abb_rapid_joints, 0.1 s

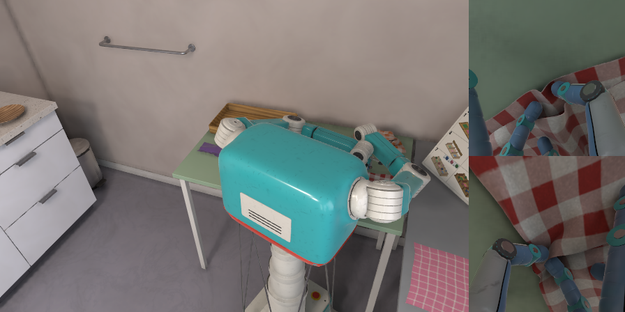R joints 64 15 -57 70 59 -94 -71, 493 -44 8, 0 -1 -100, -66 75 -1, 0, tips 0 -7 117, 87 0 116, 0 6 116, -84 0 118. L joints 74 3 -74 79 70 -88 30, 366 -84 13, -1 -1 -100, -54 84 0, 19, tips 0 16 123, 96 0 109, 0 -16 123, -93 0 112. Torso joints 425. Base. Camera -696 -468 1095, 55 55 -62, 65 -75 -9
T_ROB_R: MoveAbsJ [64.2,14.7,-56.8,70.4,59.0,-94.5,-71.4], vmax, fine, tool0;
T_ROB_R: g_MoveTo 0.0;
T_ROB_R: Set_thumb [0.0,-7.0,117.2];
T_ROB_R: Set_index [86.8,0.0,116.3];
T_ROB_R: Set_middle [0.0,5.7,115.7];
T_ROB_R: Set_ring [-84.0,0.0,117.6];
T_ROB_L: MoveAbsJ [73.9,3.4,-74.3,78.7,69.6,-87.8,30.4], vmax, fine, tool0;
T_ROB_L: g_MoveTo 18.8;
T_ROB_L: Set_thumb [0.0,15.8,122.6];
T_ROB_L: Set_index [95.6,0.0,109.1];
T_ROB_L: Set_middle [0.0,-16.4,122.7];
T_ROB_L: Set_ring [-92.8,0.0,111.6];
Set_torso [425.4];
Set_base [0.0,0.0,0.0];

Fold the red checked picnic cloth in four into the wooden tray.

T_ROB_R: MoveAbsJ [64.2,14.5,-56.9,69.9,59.0,-94.2,-71.7], vmax, fine, tool0;
T_ROB_R: Set_thumb [0.0,12.5,101.4];
T_ROB_R: Set_index [86.3,0.0,116.9];
T_ROB_R: Set_middle [0.0,-21.5,91.7];
T_ROB_R: Set_ring [-79.0,0.0,120.6];
T_ROB_L: MoveAbsJ [73.6,3.4,-74.6,78.6,69.5,-87.6,30.3], vmax, fine, tool0;
T_ROB_L: g_MoveTo 11.7;
T_ROB_L: Set_thumb [0.0,11.8,123.6];
T_ROB_L: Set_index [96.0,0.0,108.8];
T_ROB_L: Set_middle [0.0,-12.4,123.7];
T_ROB_L: Set_ring [-96.1,0.0,108.4];
